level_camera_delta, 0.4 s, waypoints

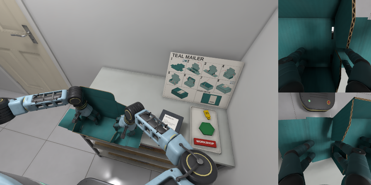R -94 717 328, -31 95 8, -91 -32 26, 50, tips 18 -33 131, 19 33 131, -19 32 131, -19 -33 131. L -305 733 401, 0 100 0, -96 0 28, 99, tips 19 57 131, 19 -57 131, -19 -57 131, -19 57 131. Base. Camera 1548, -1 78 63, 100 1 0

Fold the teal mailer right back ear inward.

R468504522493500476499t500500501i500500500m500502500r500499500 L498508499499500499498t500499501i500502501m500502501r500499501 B500501500
